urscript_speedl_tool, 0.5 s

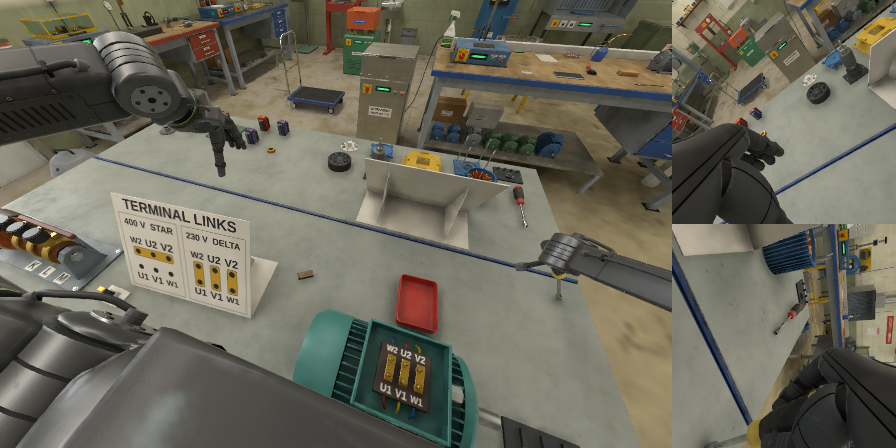R 586 534 303, 57 80 -21, 33 1 94, 21, tips 10 19 104, 15 50 105, 5 55 105, -11 48 103, -23 47 92. L -220 272 413, 0 100 0, -12 0 -99, 81, tips 13 10 103, 18 -89 104, 3 -90 105, -11 -90 102, -24 -88 86. Base. Camera 677, 0 77 64, 100 0 0

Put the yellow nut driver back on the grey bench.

speedl(in_tool([0.110, 0.001, 0.009, 0.09, 0.46, -0.02]), a=5) # right
rq_move(234) # right
set_thumb([-0.003, -0.033, 0.014]) # right
set_index([0.002, 0.021, 0.009]) # right
set_middle([-0.001, 0.008, 0.005]) # right
set_ring([-0.002, 0.005, 0.002]) # right
set_little([0.000, 0.000, 0.000]) # right
speedl(in_tool([-0.001, 0.000, 0.000, 0.00, 0.00, 0.00]), a=5) # left
rq_move(0) # left
set_thumb([0.000, 0.000, 0.000]) # left
set_index([0.000, 0.000, 0.000]) # left
set_middle([0.000, 0.000, 0.000]) # left
set_ring([0.000, 0.000, 0.000]) # left
set_little([0.000, 0.000, 0.000]) # left
set_base([0.000, 0.000, 0.000])
